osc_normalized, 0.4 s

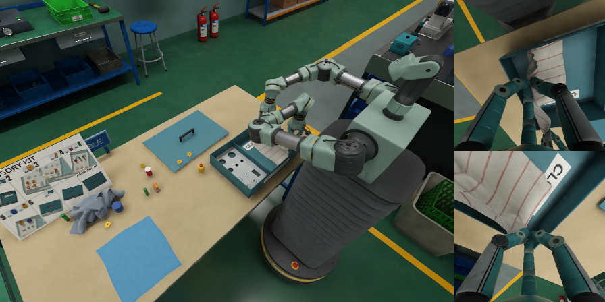R 546 -47 130, 0 0 -100, 100 9 0, 0, tips 0 -9 148, 2 3 145, -7 3 148. L 352 -46 145, -3 0 -100, -21 98 1, 0, tips 0 8 148, 5 -6 148, -5 -5 148. Base. Camera -1 855 1062, 43 -47 -77, -69 -72 5

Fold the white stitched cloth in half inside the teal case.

[-0.040, 0.126, -0.133, 0.009, 0.038, -0.031, 0.35, 0.000, 0.000, 0.000, 0.000, 0.000, 0.000, 0.000, 0.000, 0.000, -0.038, 0.148, -0.133, 0.007, 0.057, 0.090, 0.92, 0.000, 0.000, 0.000, 0.000, 0.000, 0.000, 0.000, 0.000, 0.000, 0.000, 0.000, 0.000]
